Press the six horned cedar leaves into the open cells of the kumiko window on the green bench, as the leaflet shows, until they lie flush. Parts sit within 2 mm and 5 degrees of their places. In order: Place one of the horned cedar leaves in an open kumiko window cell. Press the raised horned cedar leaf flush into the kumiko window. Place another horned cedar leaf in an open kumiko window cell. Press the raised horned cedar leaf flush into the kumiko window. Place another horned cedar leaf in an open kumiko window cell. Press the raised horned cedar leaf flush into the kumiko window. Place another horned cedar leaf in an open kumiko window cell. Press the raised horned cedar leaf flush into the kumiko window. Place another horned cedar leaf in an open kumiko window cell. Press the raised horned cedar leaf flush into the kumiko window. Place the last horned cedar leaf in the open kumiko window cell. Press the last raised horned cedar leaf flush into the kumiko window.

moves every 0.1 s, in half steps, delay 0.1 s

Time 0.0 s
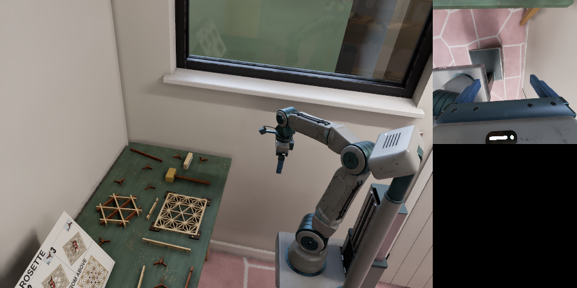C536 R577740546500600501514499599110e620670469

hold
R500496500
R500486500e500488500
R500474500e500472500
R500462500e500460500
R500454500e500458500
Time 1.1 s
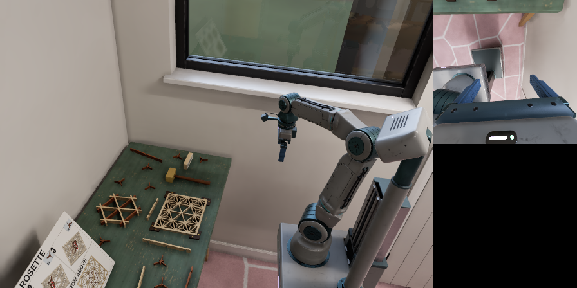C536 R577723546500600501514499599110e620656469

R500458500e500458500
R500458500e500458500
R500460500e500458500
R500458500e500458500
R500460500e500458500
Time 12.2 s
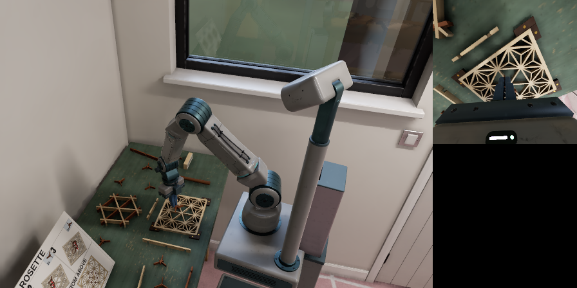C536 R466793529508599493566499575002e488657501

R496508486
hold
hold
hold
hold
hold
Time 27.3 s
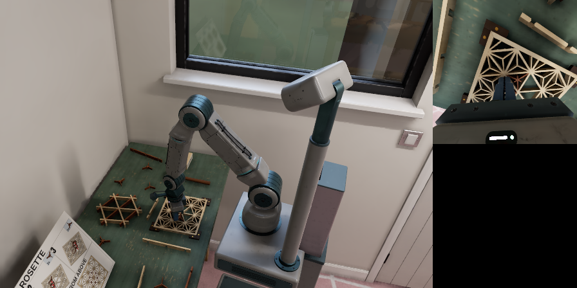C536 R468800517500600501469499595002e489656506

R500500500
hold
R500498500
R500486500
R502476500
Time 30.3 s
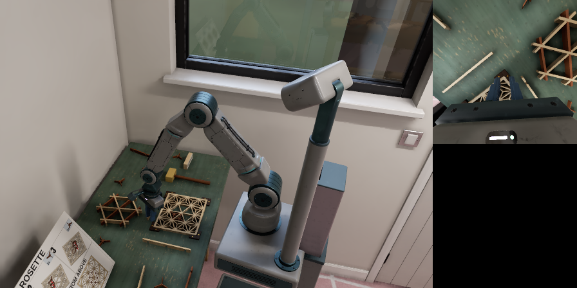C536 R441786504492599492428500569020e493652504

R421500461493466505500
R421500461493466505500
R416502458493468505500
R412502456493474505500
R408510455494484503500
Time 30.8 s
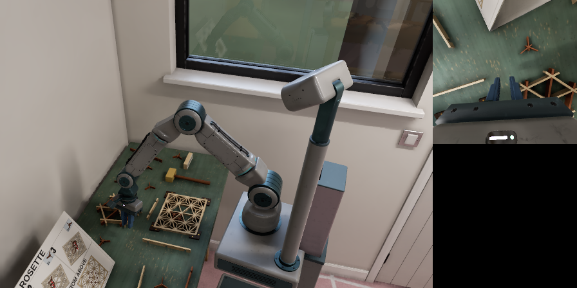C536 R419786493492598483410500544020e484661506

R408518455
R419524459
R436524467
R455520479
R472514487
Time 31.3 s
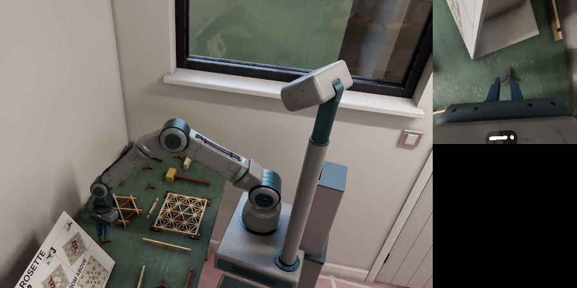C536 R398791483492598481408500540020e472677501

R487506493
hold
hold
R500500502
hold
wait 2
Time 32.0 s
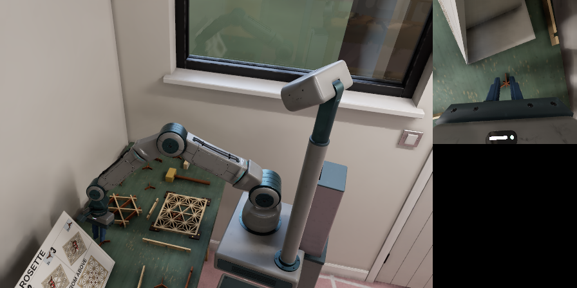C536 R396793482492598481408500540020e470681500

hold
R498512500
R496524502
R496530502
R498530502
R500524500
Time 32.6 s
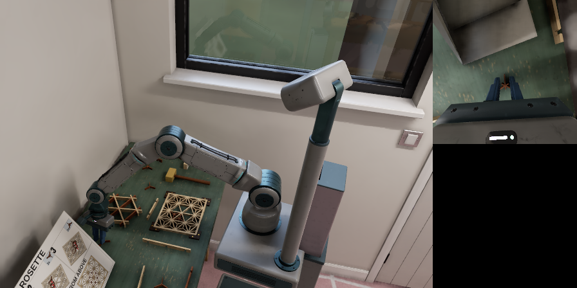C536 R395797482492598481408500540020e468684500

R500518500
R500510500
hold
hold
R500500500500500500480
hold
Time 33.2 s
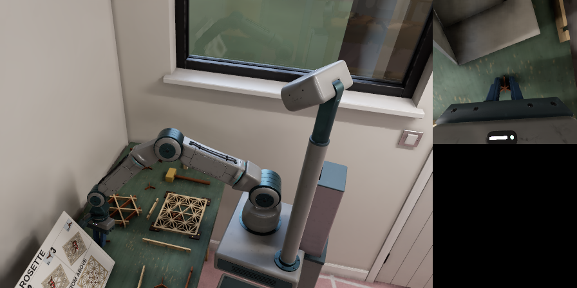C536 R395801482492598481408500540020e467686500

hold
hold
R500496500
R500486500
R502472500
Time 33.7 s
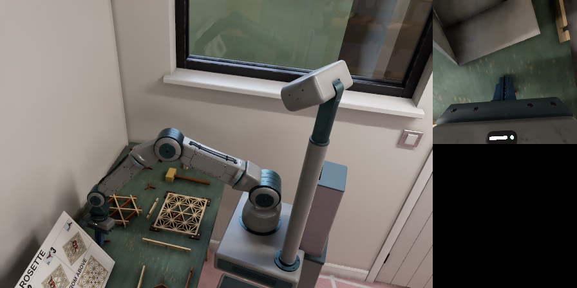C536 R395801482492598481408500540002e467686500

R502460500
R500454500
R500460500
R500474500
R500488500
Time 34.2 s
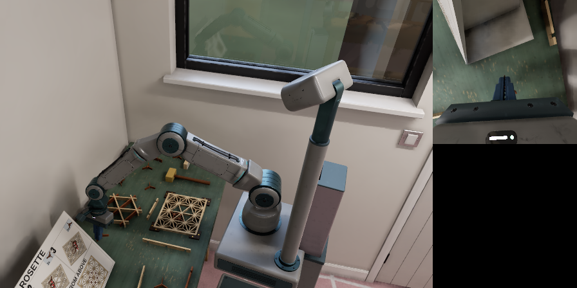C536 R395791482492598481408500540002e470680500

hold
hold
hold
R515496506
R534490514
R557484525
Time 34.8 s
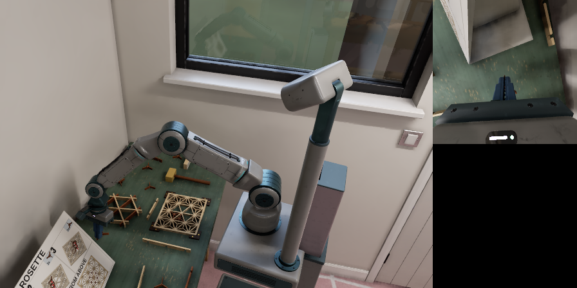C536 R396789483492598481408500540002e471678501

R578484533
R591488540502496500500
R598492543504494498500
R600498543504492498500
R600500543504490498500e544456517
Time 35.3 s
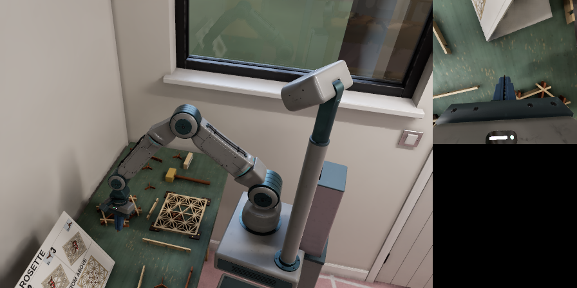C536 R417786492492598482407499538002e482664507

R602500542506490497500e544460513
R600500543506490497500e544464517
R600500543506490497500
R600500543506488497500
R600502543506488497500
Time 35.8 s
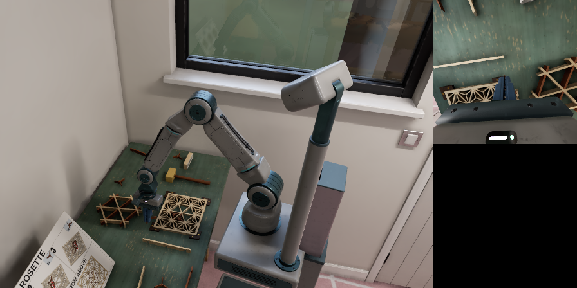C536 R444786503495599486404499529002e494654512

R600506543506490497500
R596518541506492497500
R589530540504492498500
R574534533
R559534525
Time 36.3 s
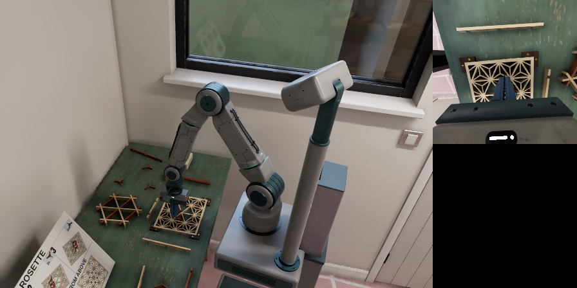C536 R470790513497599490402500520002e503649518

R540528517
R525518509
R513508505
hold
hold
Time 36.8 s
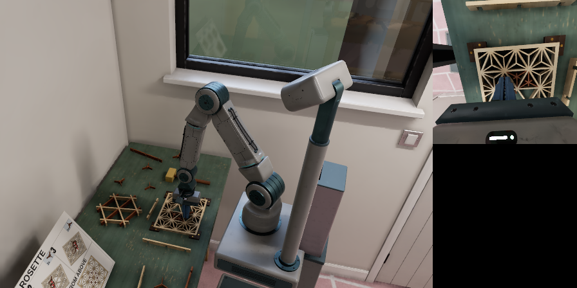C536 R480796517498599490402500520002e503652524

hold
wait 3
R498506500502498502500
R496510502
R496512500504500502500
R498512500
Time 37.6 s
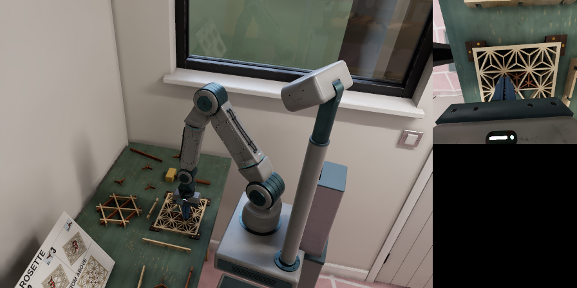C536 R479797518497600491402499519002e501653523

R501508494500500500500
R499502492496500500500
R499500494488500501500
R498502498482500502500
R498502498486502504500
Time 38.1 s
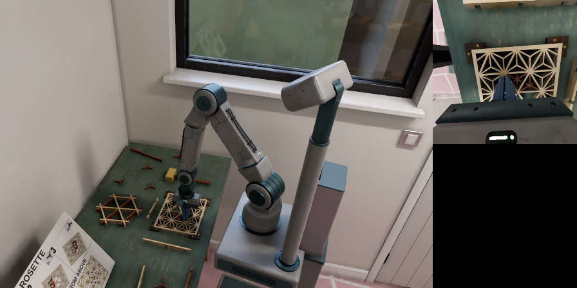C536 R479799517497599487402499519002e501654526

R498502498494504503500
R500504498496506502500
hold
R498504498496500500500
R498506498498496500500
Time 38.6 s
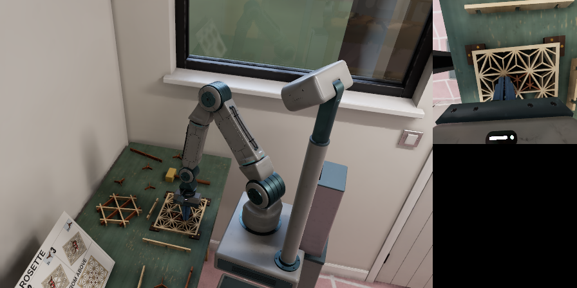C536 R479799517494598482402498522002e505656534

R498508500
R498510500498500500500
R498512500
R498516502
hold
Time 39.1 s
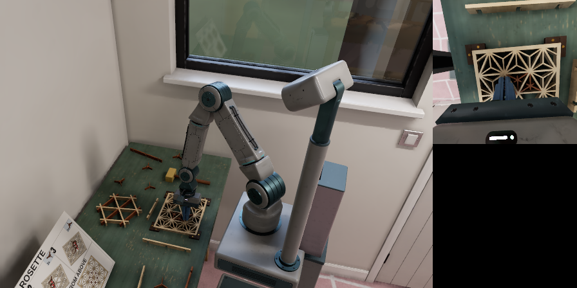C536 R479799517495598480402499521002e505657536

R498514502
hold
hold
R498508502
R498502502500500500514
R498500502500500500507
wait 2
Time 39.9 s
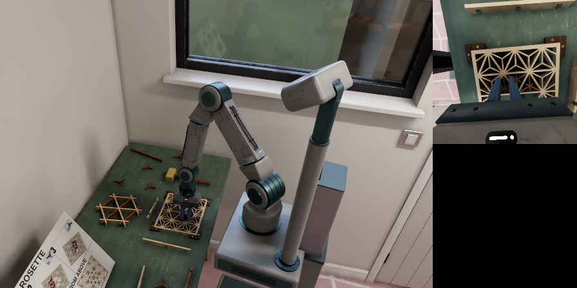C536 R479799517495598480402499521009e506657536

R500500500502500500500
R500488500508500499500
R502478500516500498500
R503480508520500498500
R504492518520500496503
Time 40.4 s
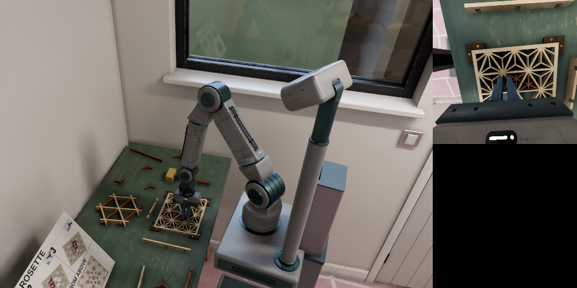C536 R479797517496599486402499521008e504654529

R505502524520500496503
R503508522518500496496
R502514514512500497500
R501522506
R500524502
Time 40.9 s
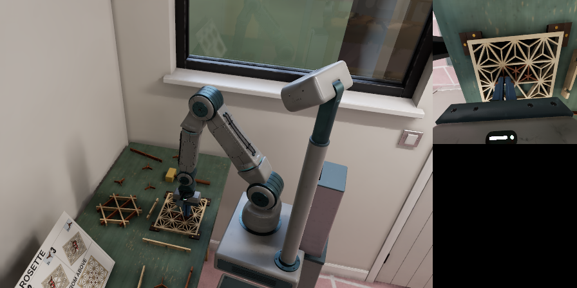C536 R480798521499600501402499521004e497652515

R500530502
R500532502
R500532500
R500530500
hold
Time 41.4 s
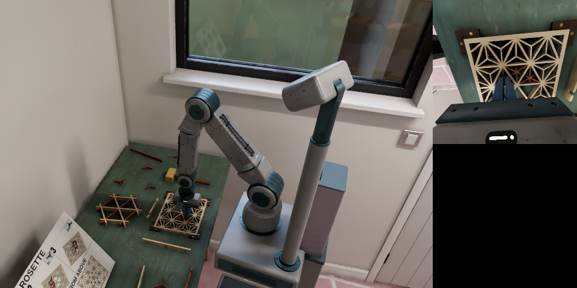C536 R480800522499600502402499521003e494654515

hold
R500508500
R498488504500502498505
R486458520500506500500
R472436538500512500503
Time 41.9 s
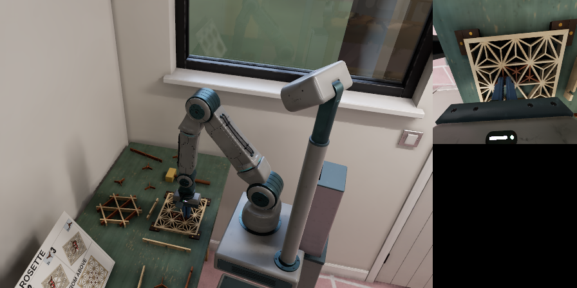C536 R480799522499600501402499521007e496654515

R457440562500520500500e542472511
R443458577500526498504
R436476586500530498500
R434490588500530500503
R432498591500530502500
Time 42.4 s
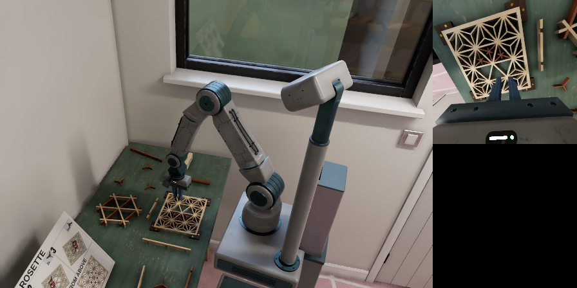C536 R468786539500600501408500539014e503649519

R432500591500530500503
R434500590498530500500
R434500590498530500500
R434502590500530502500
R432502591502530502500
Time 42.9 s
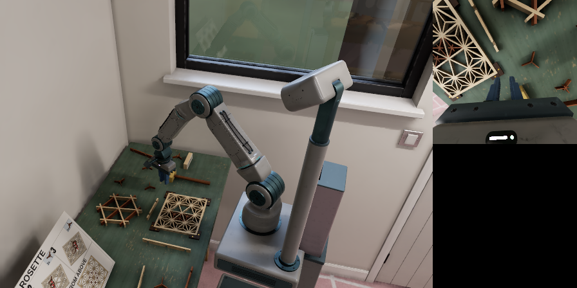C536 R451786563501600500423500563020e497660530

R434502590500532500500
R434502590500530500500
R434510590500528502500
R436518586500526502500
R444524573500518502500
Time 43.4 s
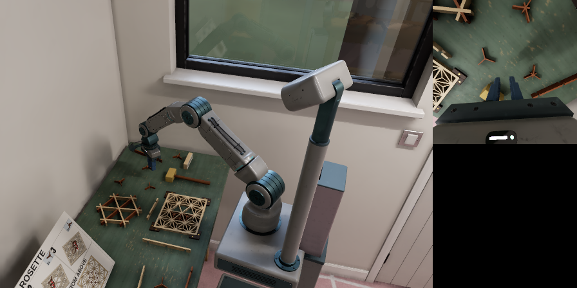C536 R433787588500600500443500582020e488679540

R455526562
R469520544502502502500
R479514527
R489506511
R496502504
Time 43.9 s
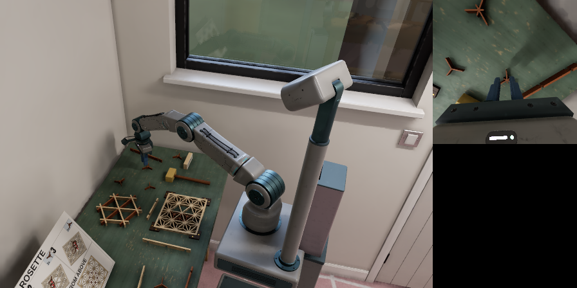C536 R423792602500600500451500587020e483700547

R500500502500500500500
R500500500
hold
hold
hold
hold
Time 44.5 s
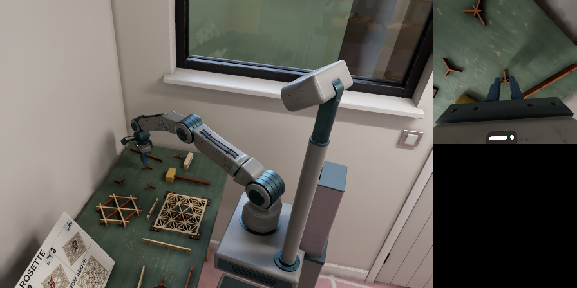C536 R422793603500600500450500587020e483701548

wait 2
R500512500
R500524500
R500530500
R500528502
R500524502
R500518500
